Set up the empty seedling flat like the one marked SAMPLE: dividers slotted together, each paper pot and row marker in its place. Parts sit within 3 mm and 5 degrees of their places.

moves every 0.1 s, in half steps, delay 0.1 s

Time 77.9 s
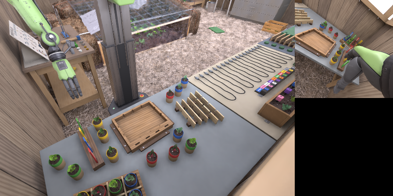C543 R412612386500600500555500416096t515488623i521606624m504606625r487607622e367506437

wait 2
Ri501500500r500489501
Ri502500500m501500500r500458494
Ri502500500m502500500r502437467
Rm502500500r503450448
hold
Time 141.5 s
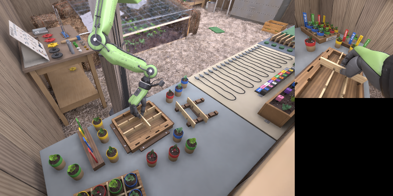C543 R488646371511596475419494441001t515539624i523555625m506555625r490543556e440575426

R496510498
R500508500501500497500
hold
R502502503
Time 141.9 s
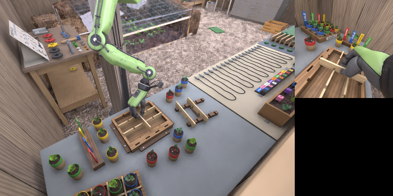C543 R488648371513596475419496441001t515538624i524555625m506555625r490543556e440575427

R502500503
R500502504
R498506504
R497506502
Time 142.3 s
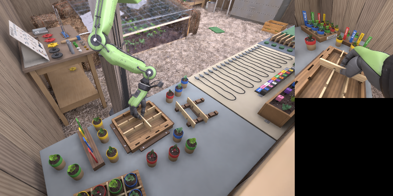C543 R488648371513596476419496441001t515538624i524555625m506555625r490543556e440575427

R496506500500500500500
R494508499
R493508497
R496508498501500502500
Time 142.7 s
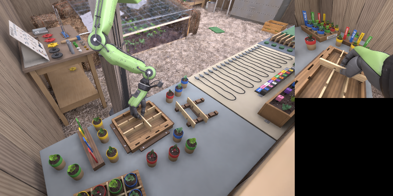C543 R488648371514596476419497441001t515538624i524554625m506555625r490543556e440575427

R499508498502500503500
hold
hold
R499506498501500502500
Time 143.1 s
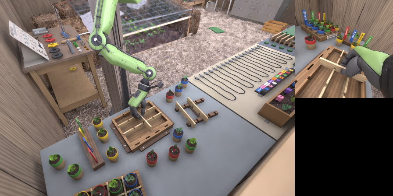C543 R488649371513596476419496441001t515538624i524554625m506555625r490543556e441576427

hold
hold
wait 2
R499502498
R499490498e501486502
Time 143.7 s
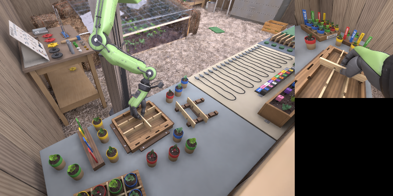C543 R488649371513596477419496441001t515538624i524554625m506555625r490543556e441576427

R499478498e501472502
R499474498e503470501
R498484501e501482502
hold
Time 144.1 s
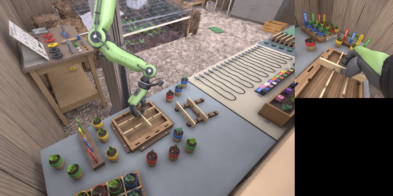C543 R488645371512597477419496441001t515538624i524554625m506555625r490543556e441572427

hold
R502500499t502513496
hold
hold
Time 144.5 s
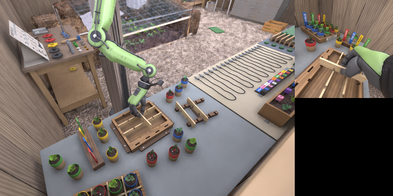C543 R488645371512597477419496441001t515538624i524554625m506555625r490543556e441571427

R501498502500504500500
R501496502500510500500
R500500500
R500506500
